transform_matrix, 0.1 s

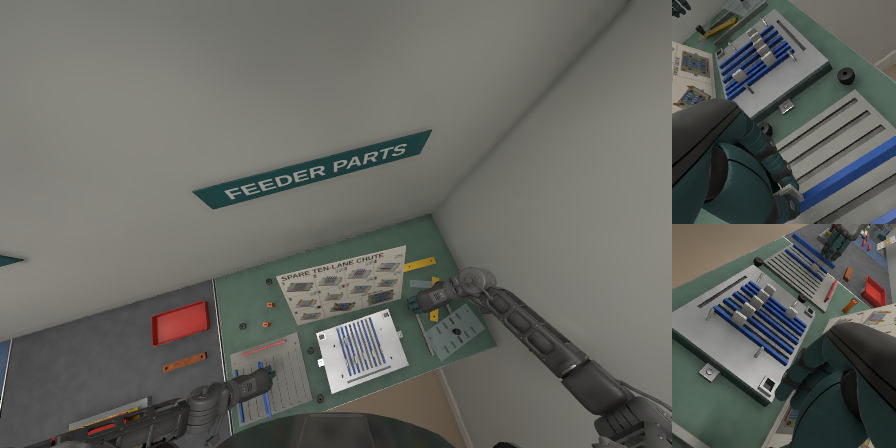R 251 -297 142, 0 0 -100, -38 93 0, 42, tips 15 19 124, 21 75 125, 4 76 125, -12 76 122. L 18 237 102, -2 10 -99, -29 95 10, 0, tips 15 -41 123, 20 -56 125, 4 -57 125, -13 -52 122. Base. Head 0 69. Camera 216 0 992, 36 0 -93, 0 -100 0
right matrix: -0.926 -0.377 0.001 0.251 -0.377 0.926 -0.003 -0.297 0.000 -0.003 -1.000 0.142; gripper: 0.042; thumb: 0.015 0.019 0.124; index: 0.021 0.075 0.125; middle: 0.004 0.076 0.125; ring: -0.012 0.076 0.122
left matrix: -0.956 -0.291 -0.024 0.018 -0.292 0.951 0.099 0.237 -0.006 0.102 -0.995 0.102; gripper: 0.000; thumb: 0.015 -0.041 0.123; index: 0.020 -0.056 0.125; middle: 0.004 -0.057 0.125; ring: -0.013 -0.052 0.122
base: 0.000 0.000 0.000
head: 0.000 1.201

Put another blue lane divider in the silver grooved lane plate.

right matrix: -0.926 -0.378 0.001 0.251 -0.378 0.926 -0.003 -0.297 0.000 -0.003 -1.000 0.142; thumb: 0.015 0.018 0.124
left matrix: -0.956 -0.291 -0.024 0.022 -0.292 0.952 0.090 0.225 -0.003 0.094 -0.996 0.101; thumb: 0.017 -0.055 0.118; index: 0.020 -0.047 0.121; middle: 0.005 -0.052 0.123
head: 0.002 1.198
